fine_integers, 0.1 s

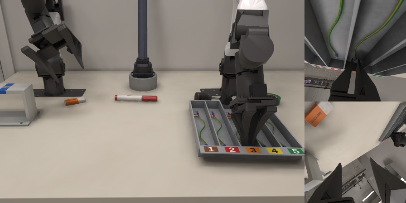R 213 -197 123, 59 46 -67, -18 88 45, 75. L 407 240 18, 55 0 -83, 0 100 0, 12. Camera 924 21 344, -92 1 -40, 1 100 0
21347,-19662,12315,-225,23908,6477,7500,40739,23966,1768,20,25585,44,1177

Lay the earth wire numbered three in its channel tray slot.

21341,-19657,12309,-228,23911,6479,7500,40526,24011,1784,29,25694,74,1177
